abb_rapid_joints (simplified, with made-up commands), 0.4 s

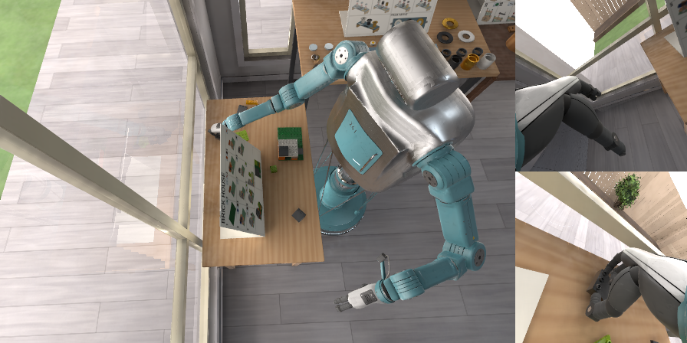R joints 30 19 -2 43 -12 -45 53, 522 -470 10, -1 0 -100, 65 -76 -1, 26, tips 16 18 107, 16 76 107, 6 43 68. L joints -7 51 22 120 51 -78 10, 400 439 282, 0 0 -100, -100 0 0, 96, tips 15 12 123, 21 -106 124, 4 -106 125. Torso joints 403. Base. Camera 648 279 1332, -15 -34 -93, -89 45 -2
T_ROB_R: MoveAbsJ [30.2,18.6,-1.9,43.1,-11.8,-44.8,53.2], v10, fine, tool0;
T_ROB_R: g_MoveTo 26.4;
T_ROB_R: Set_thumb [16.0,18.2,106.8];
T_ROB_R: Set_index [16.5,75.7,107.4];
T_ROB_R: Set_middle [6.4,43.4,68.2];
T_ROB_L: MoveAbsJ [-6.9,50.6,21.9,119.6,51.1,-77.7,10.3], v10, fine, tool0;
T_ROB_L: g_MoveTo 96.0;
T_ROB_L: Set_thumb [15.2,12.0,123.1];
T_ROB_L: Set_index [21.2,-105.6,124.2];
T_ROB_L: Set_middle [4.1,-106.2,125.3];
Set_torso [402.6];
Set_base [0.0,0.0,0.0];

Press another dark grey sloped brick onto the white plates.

T_ROB_R: MoveAbsJ [28.0,23.9,3.1,48.1,2.8,-51.5,42.9], v150, fine, tool0;
T_ROB_R: g_MoveTo 11.5;
T_ROB_R: Set_thumb [16.3,25.8,105.7];
T_ROB_R: Set_index [17.5,68.1,105.5];
T_ROB_R: Set_middle [6.4,43.4,64.8];
T_ROB_L: MoveAbsJ [-7.1,50.6,22.1,119.7,51.1,-77.7,10.3], v10, fine, tool0;
